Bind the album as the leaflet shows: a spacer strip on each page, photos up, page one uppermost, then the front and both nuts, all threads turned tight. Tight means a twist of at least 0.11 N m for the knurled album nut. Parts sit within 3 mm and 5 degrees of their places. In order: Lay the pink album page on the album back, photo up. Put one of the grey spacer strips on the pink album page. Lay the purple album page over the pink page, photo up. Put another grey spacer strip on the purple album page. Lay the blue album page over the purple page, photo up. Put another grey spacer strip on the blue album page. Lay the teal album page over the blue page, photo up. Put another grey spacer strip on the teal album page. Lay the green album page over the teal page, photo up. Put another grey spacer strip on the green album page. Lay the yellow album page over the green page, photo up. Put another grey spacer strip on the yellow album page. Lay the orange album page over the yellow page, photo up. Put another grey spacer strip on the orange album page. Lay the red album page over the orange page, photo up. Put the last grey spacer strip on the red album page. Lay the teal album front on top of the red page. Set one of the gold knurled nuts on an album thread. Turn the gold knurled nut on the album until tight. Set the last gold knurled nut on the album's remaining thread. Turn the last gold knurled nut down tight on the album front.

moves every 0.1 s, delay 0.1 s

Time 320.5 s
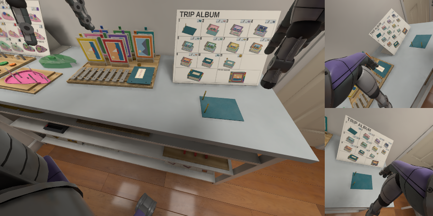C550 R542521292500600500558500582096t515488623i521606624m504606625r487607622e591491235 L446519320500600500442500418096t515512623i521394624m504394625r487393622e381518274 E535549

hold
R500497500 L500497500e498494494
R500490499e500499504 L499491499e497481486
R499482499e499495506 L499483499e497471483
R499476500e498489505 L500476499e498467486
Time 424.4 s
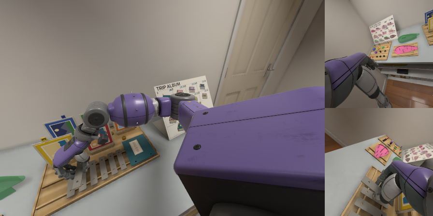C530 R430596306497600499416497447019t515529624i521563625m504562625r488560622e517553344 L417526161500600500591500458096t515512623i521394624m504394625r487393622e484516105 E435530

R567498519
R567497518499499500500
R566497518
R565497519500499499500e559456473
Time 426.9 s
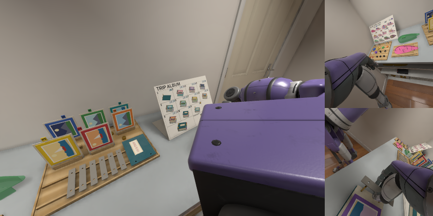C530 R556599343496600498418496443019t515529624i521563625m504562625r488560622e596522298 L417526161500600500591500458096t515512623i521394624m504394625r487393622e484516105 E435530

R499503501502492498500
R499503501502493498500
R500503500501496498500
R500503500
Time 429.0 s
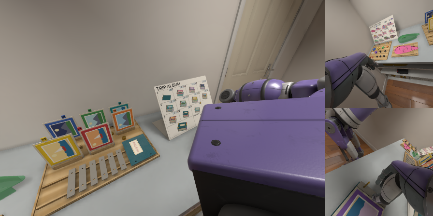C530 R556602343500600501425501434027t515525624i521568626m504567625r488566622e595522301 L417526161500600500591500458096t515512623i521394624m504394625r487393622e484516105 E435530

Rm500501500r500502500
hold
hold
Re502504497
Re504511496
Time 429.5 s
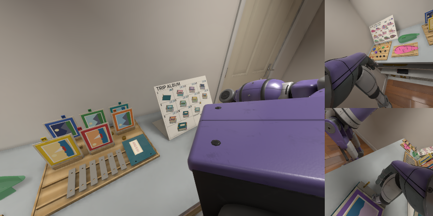C530 R556602343500600501425501434028t515525624i521568626m504568625r488569622e595522301 L417526161500600500591500458096t515512623i521394624m504394625r487393622e484516105 E435530

Re505515494
R500497500t500502500i500499500r500499500e504513495
R500485500t500501500m500499500e503503494
R496474500500501500500t500501500e502493493
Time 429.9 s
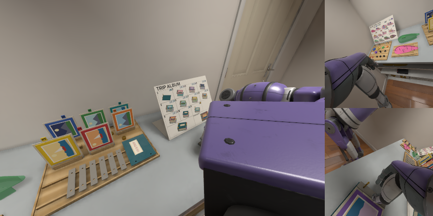C530 R556601343500600501425500434027t515526624i521568626m504568625r488569622e596527299 L417526161500600500591500458096t515512623i521394624m504394625r487393622e483516105 E435530

R479469501500505500500e499489498
R461471503500510501500e497489503
R447478504500515501500
R439485505500518501500
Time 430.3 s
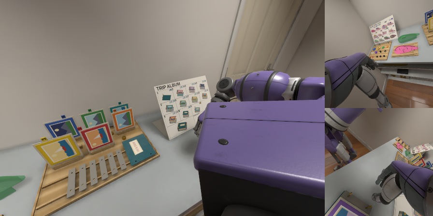C530 R545588344500600501418501443026t515526624i521567626m504567625r488568622e596524298 L417526161500600500591500458096t515512623i521394624m504394625r487393622e483516105 E435530

R434488505500519501500
R434488504500519501500
R435488504500518501500
R435488505500518501500
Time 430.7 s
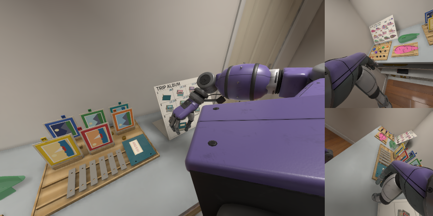C530 R517583346501600501405501467026t515526624i521567626m504567625r488568622e592520306 L417526161500600500591500458096t515512623i521394624m504394625r487393622e484516105 E435530

R435488505500519502500
R434487505501519502500
R435487504501518502500
R434488504501518502500
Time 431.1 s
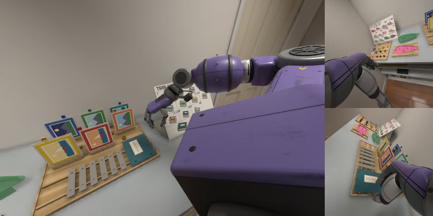C530 R489577348500600501400500494026t515526624i521567626m504567625r488568622e580515319 L417526161500600500591500458096t515512623i521394624m504394625r487393622e483516105 E435530

R434488504500518501500
R435488504500518501500e455533539
R439489505501517502500
R443490506501517502500
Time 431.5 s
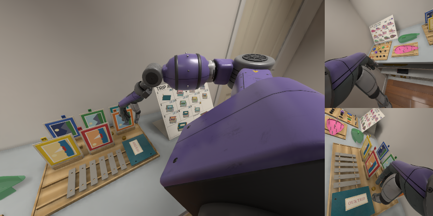C530 R462572349500600501402500520026t515526624i521567626m504567625r488568622e562520335 L417526161500600500591500458096t515512623i521394624m504394625r487393622e484516105 E435530

R443490507501518501500e427573523
R439488506501518501500e415556511
R436486504502518501500e411534501
R434488504501519500500e414517493
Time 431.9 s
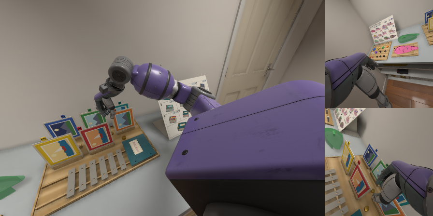C530 R436567351498600501410498544026t515526624i521567626m504567625r488568622e532548345 L417525161500600500591500458096t515512623i521394624m504394625r487393622e483517105 E435530

R435488504501518500500e421501487
R435487504502518500500
R434487504502518500500
R433488504501519501500
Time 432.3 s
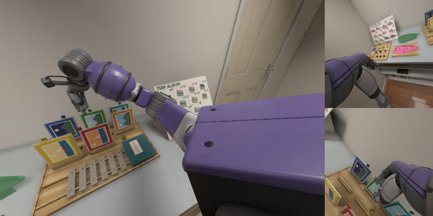C530 R409562353499600501426499567026t515526624i521567626m504567625r488568622e497551340 L417526161500600499591500458096t515512623i521394624m504394625r487393622e483517105 E435530

R438492504502517501500
R447499503502515501500
R461508502502511501500
R479516502502506500500
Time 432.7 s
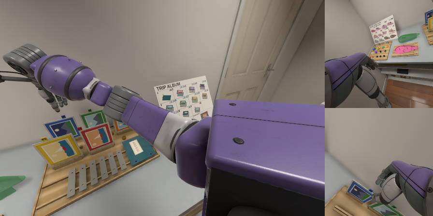C530 R384560355499600500444499583026t515526624i521567626m504567625r488568622e470540324 L417526161500600499591500458096t515512623i521394624m504394625r487393622e483517105 E435530

R493517502
R499510501
R500503501
hold
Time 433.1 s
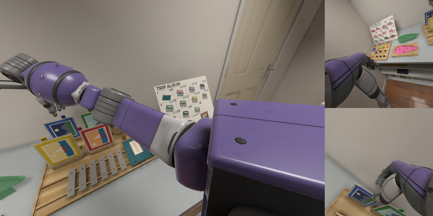C530 R381565355499600502447498584026t515526624i521567626m504567625r488568622e465540319 L417526161500600500591500458096t515512623i521394624m504394625r487393622e483517105 E435530

hold
R500511500
R500521500
R500527501500501500500
R500528501
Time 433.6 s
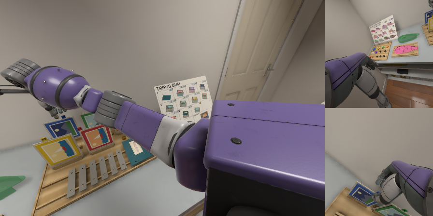C530 R380570355499600502446497584026t515526624i521567626m504567625r488568622e466543319 L417526161500600500591500458096t515512623i521394624m504394625r487393622e483517105 E435530

R500524500
R500519500t500503500i500497500m500498500r500496500
R500511500t500505500i500494500m500496500r500494500
Ri500494500m500495500r500494500
